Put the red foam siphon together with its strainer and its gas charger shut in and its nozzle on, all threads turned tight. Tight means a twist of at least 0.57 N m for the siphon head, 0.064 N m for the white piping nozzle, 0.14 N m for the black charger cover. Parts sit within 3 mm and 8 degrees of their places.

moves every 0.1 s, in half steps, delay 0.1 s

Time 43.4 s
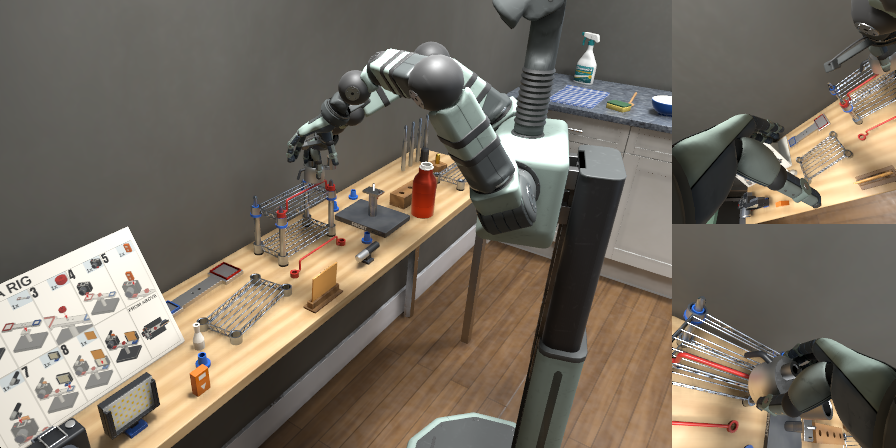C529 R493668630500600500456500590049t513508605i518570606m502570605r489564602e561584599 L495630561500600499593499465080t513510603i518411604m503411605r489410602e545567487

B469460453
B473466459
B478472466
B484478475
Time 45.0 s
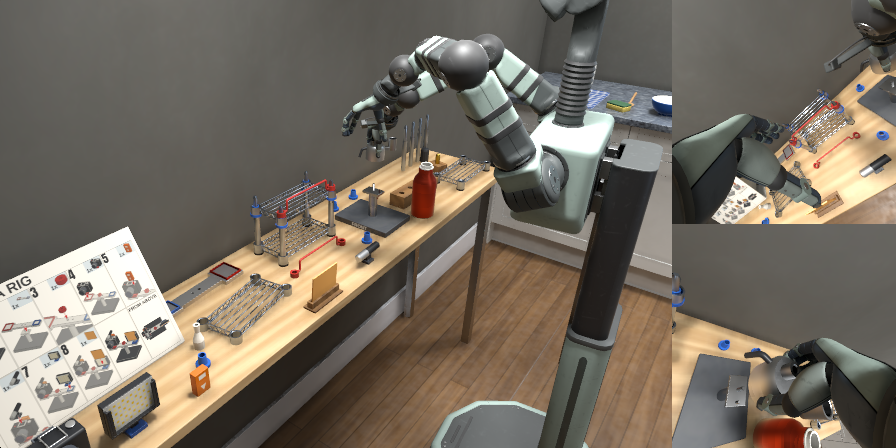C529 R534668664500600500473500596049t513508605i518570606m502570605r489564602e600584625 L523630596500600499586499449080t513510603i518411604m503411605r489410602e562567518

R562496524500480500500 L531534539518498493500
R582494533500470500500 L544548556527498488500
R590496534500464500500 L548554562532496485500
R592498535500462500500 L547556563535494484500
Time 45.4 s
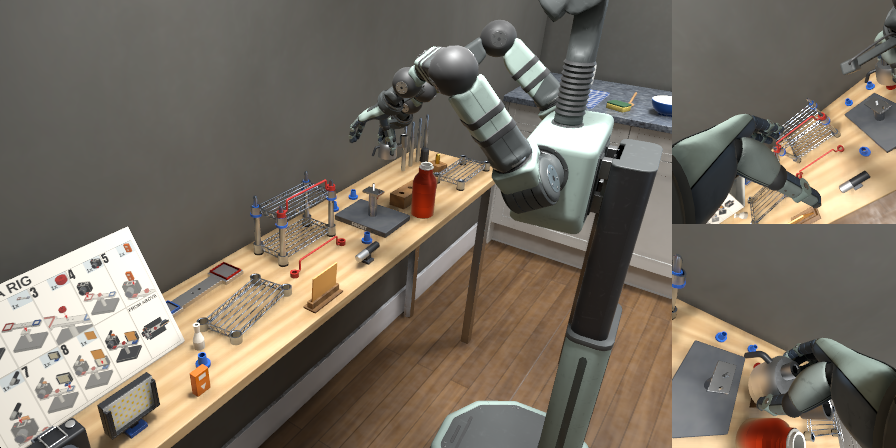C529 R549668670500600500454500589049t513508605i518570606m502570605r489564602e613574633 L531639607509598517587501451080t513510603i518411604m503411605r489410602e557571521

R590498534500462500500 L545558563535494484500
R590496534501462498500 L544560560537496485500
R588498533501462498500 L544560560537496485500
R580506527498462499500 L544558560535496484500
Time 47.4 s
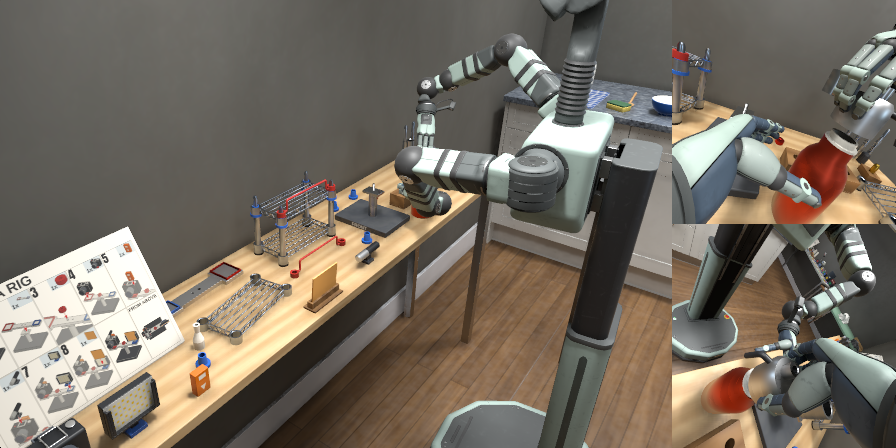C529 R577675680500600500497500400049t513508605i518570606m502570605r489564602e629592669 L571697665534526590594500465080t513510603i518411604m503411605r489410602e550639570

R502496494501390498500
R502498496501392498500t501543486m502483495r502495499
R503498497501394498500e436518451
R503496497500412500500
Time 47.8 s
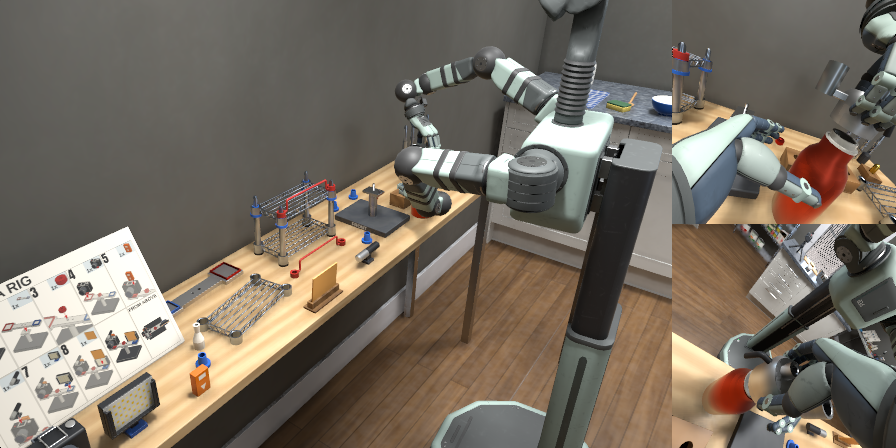C529 R577676680500600500570500429049t512508605i518569606m503570605r490564602e613600663 L571696665534526590594500465080t513510603i518411604m503411605r489410602e551639570

R502496496500434500500
R503496497500464500500
R503498497
R503498497500500500500t504543486r501495499
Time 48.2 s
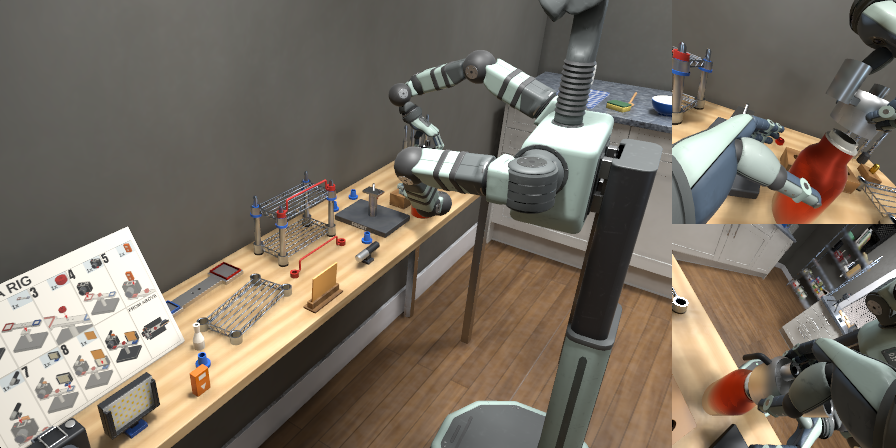C529 R577675680500600500593500463049t511508605i519569606m504570605r490564602e605601654 L571696665534526590594500465080t513510603i518411604m503411605r489410602e551639570

hold
hold
hold
R501498494t505544486i498475494 L501498494
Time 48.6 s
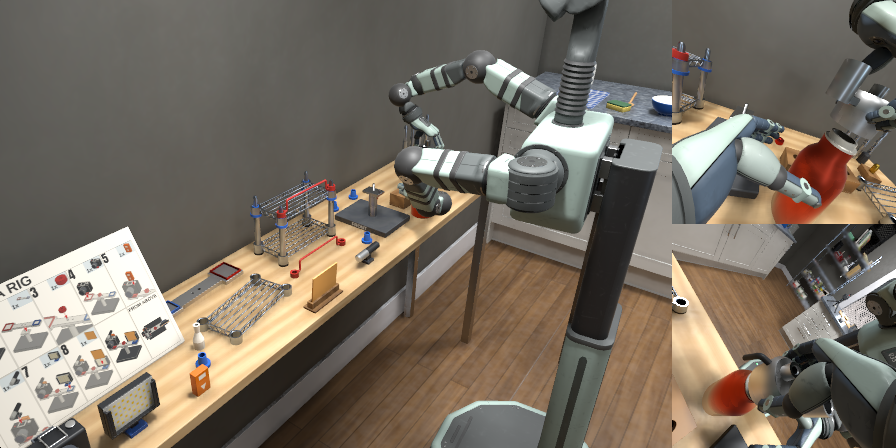C529 R577675680500600500593500463049t511507605i519569606m504570605r490564602e605601655 L571696665534526590594500465080t513510603i518411604m503411605r489410602e551639570

R501498492 L501496492
L501496494
hold
hold
Rt505544486m500484496r500496500 L513502516
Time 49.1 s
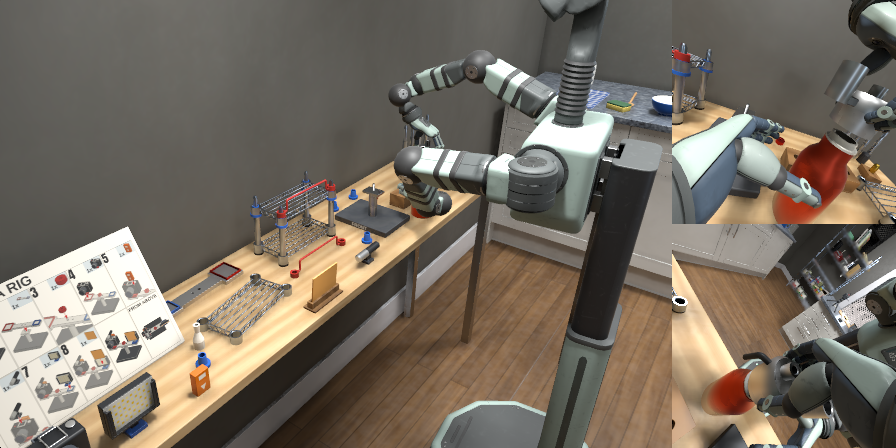C529 R577675680500600500593500463049t512507605i518569606m504570605r490564602e605601654 L571696664534526590594500465080t513510603i518411604m503411605r489410602e550639569

L524506536
L529512549
L526514557
Rr501495499 L525516558
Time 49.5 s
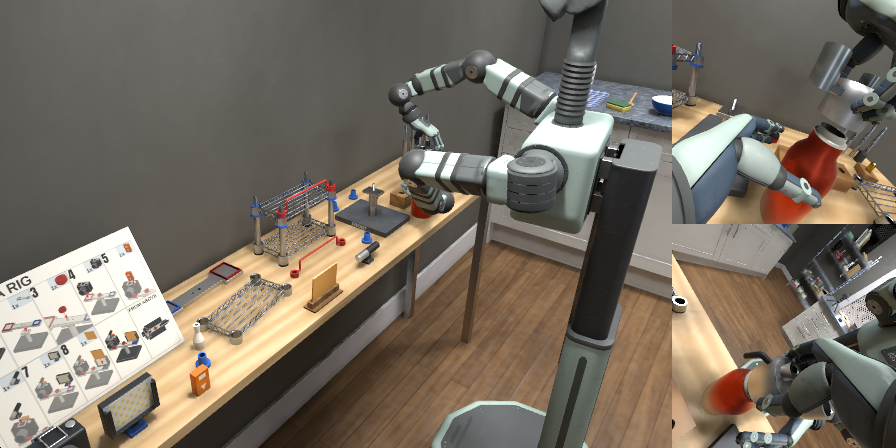C529 R577675680500600500593500463049t513507605i518569606m503569605r490563603e605601654 L576698673534526590594500465080t513510603i518411604m503411605r489410602e557645574

L523514553t500499501i500502501m500502500r500502500e546544524
L515508532t500496501i500505501m500505500r500505500e531534513
L504502510t500499500m500505500r500505500
L501500498t500501500i500501500m500505500r500505500
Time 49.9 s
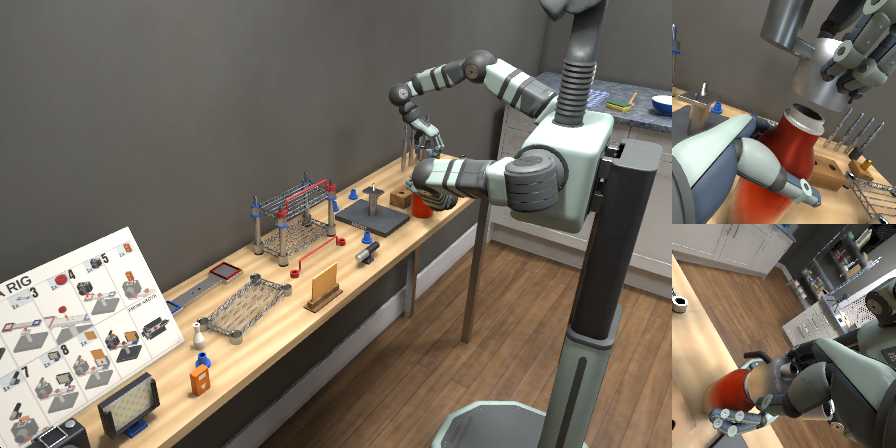C529 R577675680500600500593500462049t513507605i518569606m503569605r490563603e605601654 L580701682534526590594500465080t513509603i518413605m503413605r490412602e563650577

Li500498500m500505500r500505500
Lm500505500r500505500
L501498498m500505500r500505500
Lm500505500r500499500
Li500501500m499500500r500501500
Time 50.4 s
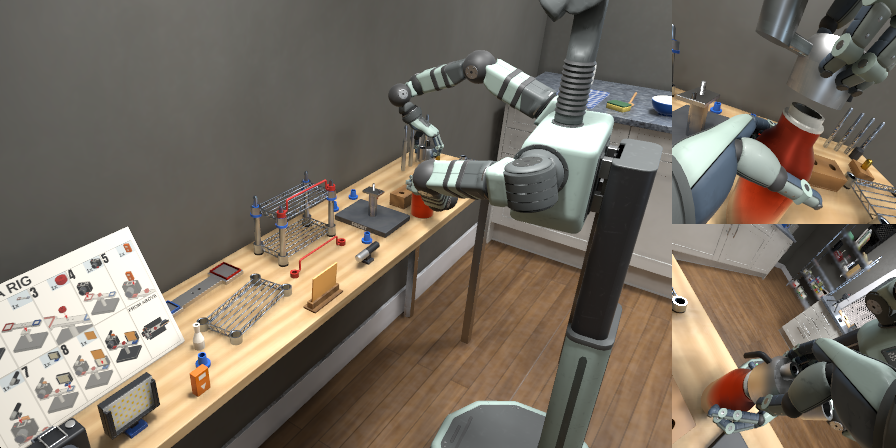C529 R577675680500600500593500463049t513507605i518569606m503569605r490563603e605601654 L579701683534526590594500465080t513512603i518412605m503421605r490419602e563651577

L502500496t500482504i500509502m500504500r500503500
Lt500464504i499518504m500509500r500505501
L503502497t501451500i499524503m501513499r500507501
Li499524503m500513499r500508501
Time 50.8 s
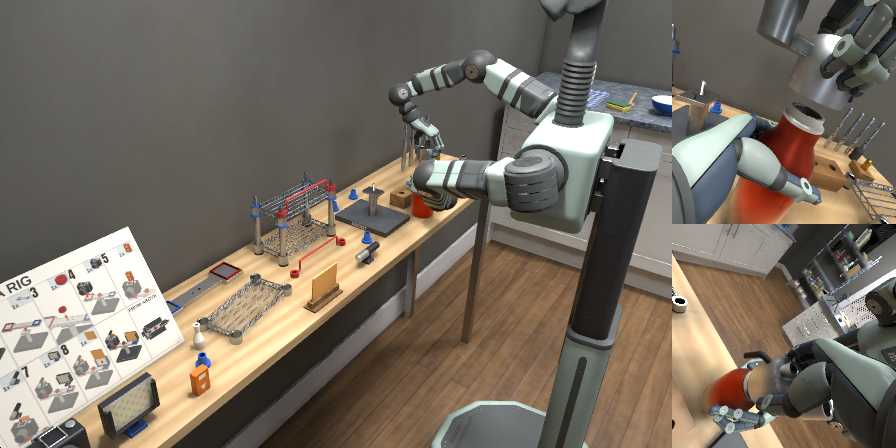C529 R577675680500600500593500463049t513507605i518569606m503569605r490563603e605601654 L579701683534526590594500465076t514507604i518416606m503422605r489420602e563651577

Lt500457499m500514498
Lm500515498
R502500496 Lt499460499
R504512495
R509524495
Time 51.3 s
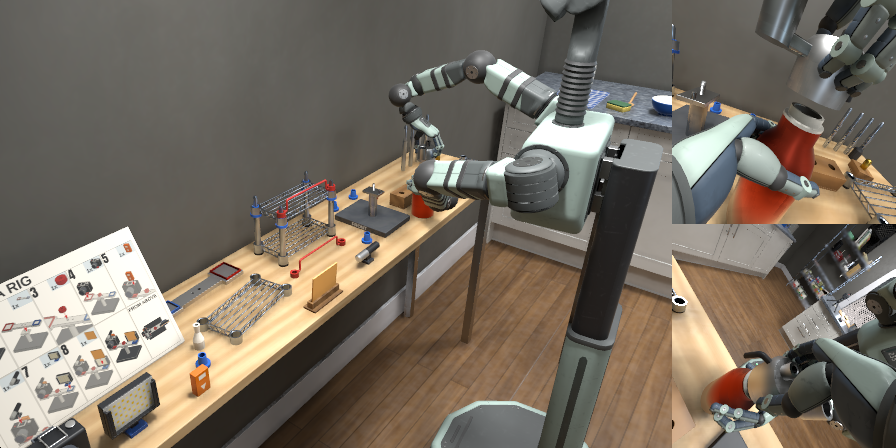C529 R577676680500600500593500462049t513507605i518569606m503569605r490563603e604601654 L580701683534526590594500465072t515504605i518418606m503422605r489420602e564651577

R509530495
R506526496
R504516495 Lt498459499r501508500
hold
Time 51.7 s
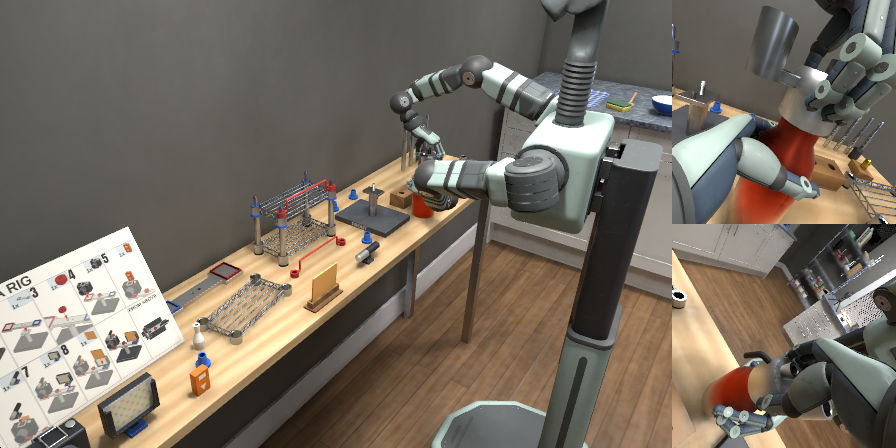C529 R579682679500600500593500463049t514507605i518569606m503569605r490563603e602604653 L580701683534526590594500465072t515504605i518418606m503422605r489420602e564651577

hold
R502498496
Rt502544486r501497500 Lt497459499i498521502r501509500
R502502494
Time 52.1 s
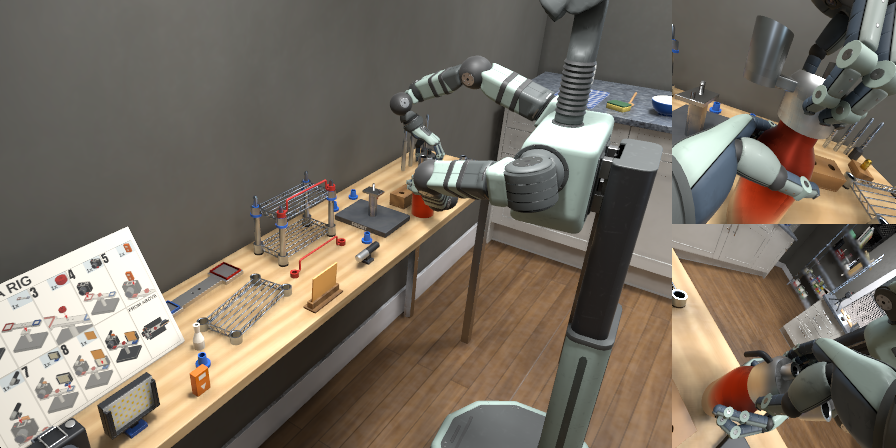C529 R578682679500600500593500462049t514507605i518569606m503569605r490563603e602604653 L580701683534526590594500465072t515504605i518418606m503422605r490420602e564651577

R504506495
R504508495r500499500
R502498496 L501498498
R502496494 Lt496459499i499518502
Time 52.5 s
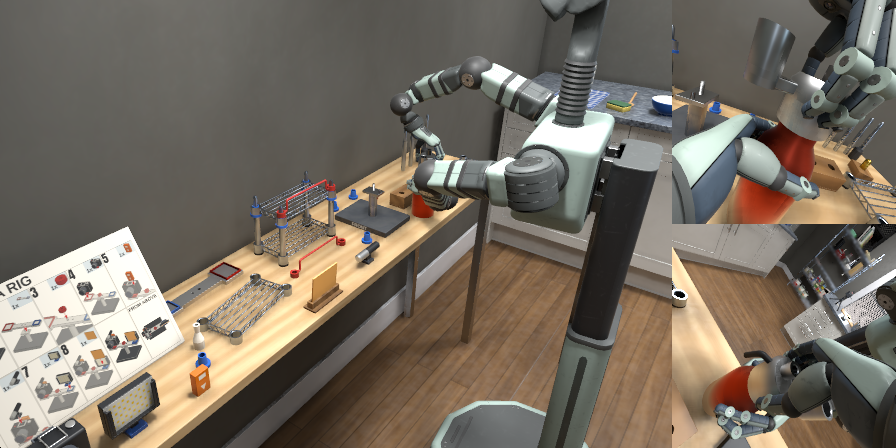C529 R579682679500600500593500462049t514507605i518569606m503569605r490563603e602605653 L580701683534526590594500465071t514504605i518419607m503422605r490420602e564651577

hold
hold
hold
hold
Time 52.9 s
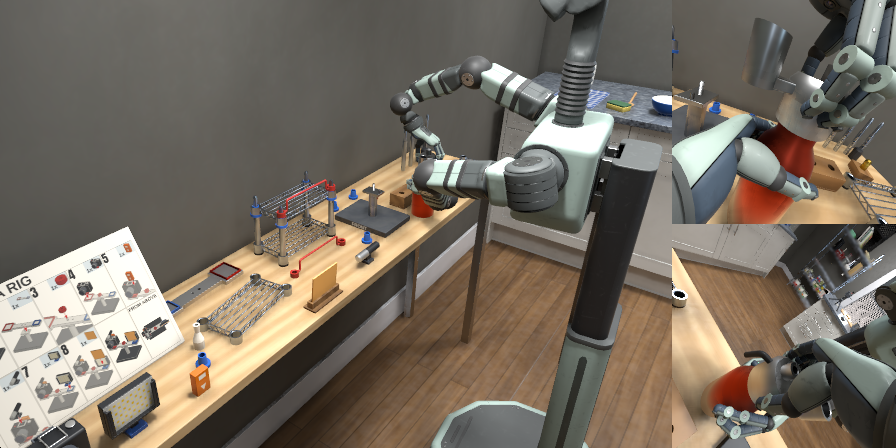C529 R579682679500600500593500462049t514507605i518569606m503569605r490563603e602604653 L580701683534526590594500465071t512504605i518418606m503422605r490420602e564651577

R504500495500524500500
R504502495500552500500
R506504496500578500500 L502500496
R504504495499596502500t502544486r501497499
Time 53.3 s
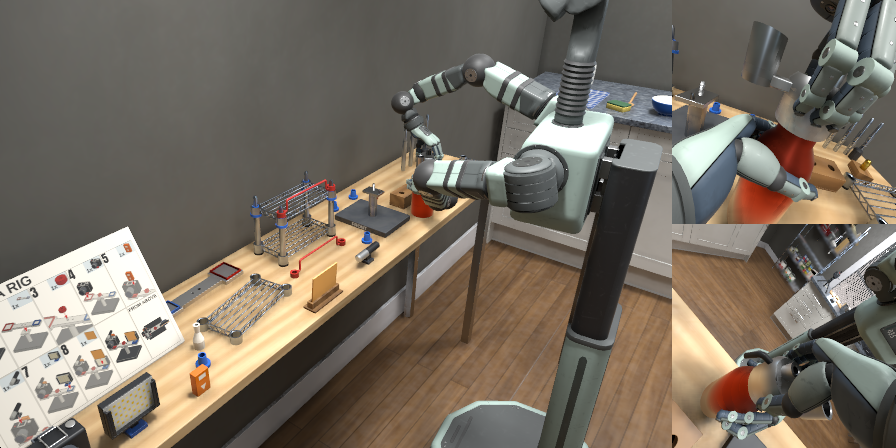C529 R578682679500600500575500434049t512507605i518568606m503569605r490564603e608603660 L580701683534526590594500465071t512504604i518418606m503422605r490420602e564651577

R505504493497606501500 Lt499460499m501514499r500510501
R505506493498608499500r501495499
R503506493498608499500
R501508494498608499500t507544486
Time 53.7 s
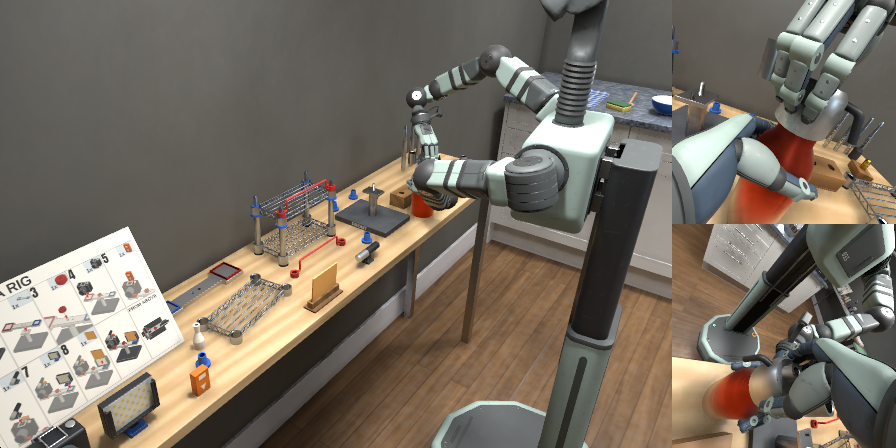C529 R579683679500600500508500400049t509506604i518567605m504569605r490564603e622598668 L580700683534526590594500465071t512504604i518418606m504422606r489420602e563650577

R500506496500608500500
R500504496500608500500
R500504496499608502500t509544486i498477494 Lt500461499r501509500
R500506496499608502500
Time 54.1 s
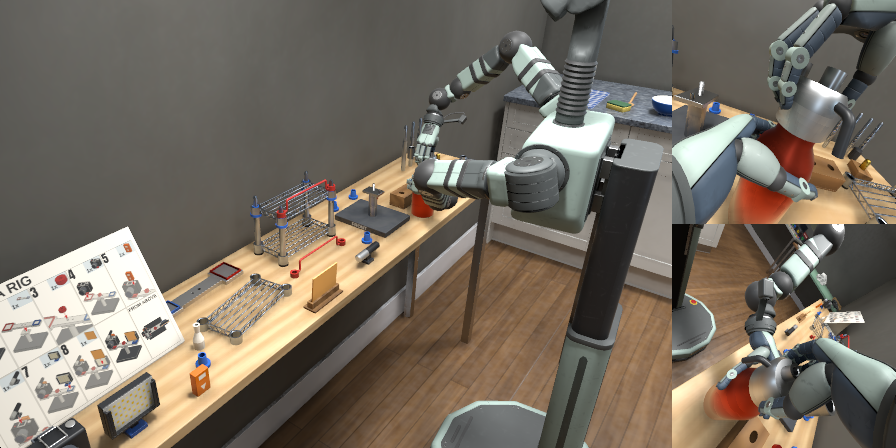C529 R578683679500600500435500424049t509506604i518567605m504569605r490564603e635588669 L580700683534526590593500464071t512504605i518418606m504422606r489420603e563650577

R501506498500608500500e551466493
R501506498498608499500
R503506499498608499500t508545486
R503506497501608498500
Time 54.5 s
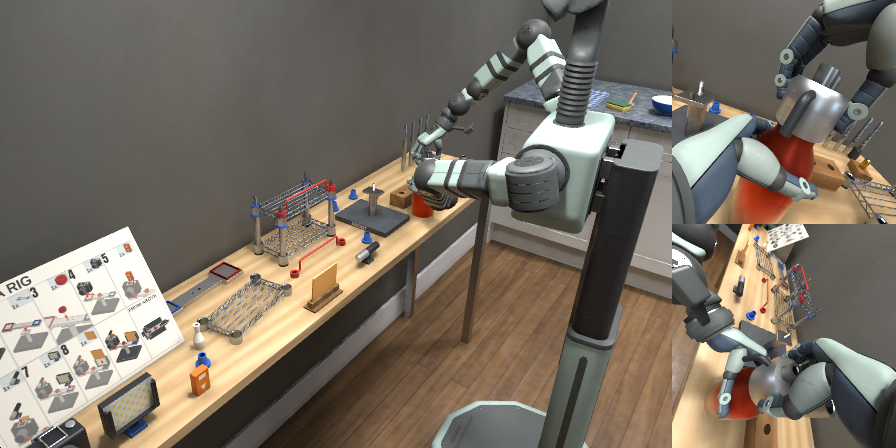C529 R578683679499600499400499491049t511507604i518568605m503569605r490563603e644580666 L580701683534526590593500464071t512504605i518418606m504422606r490420602e563651577

R503506497501606498500 Lt501461499
R503506497500604500500e445478455
R503504497498600499500 L497500497
R503504497498596499500e410492436
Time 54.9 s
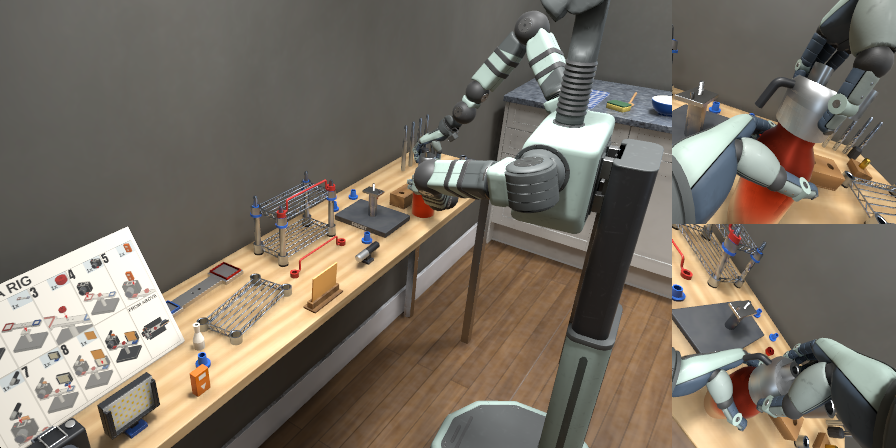C529 R578683679499600500416499554049t512507604i518568605m503569605r490563603e638576659 L580701683535526590593500464071t513504605i518418606m504422606r490420602e563651577

R504504495500598500500
R504504495500600500500
R504504495498604499500
R504504495498608499500
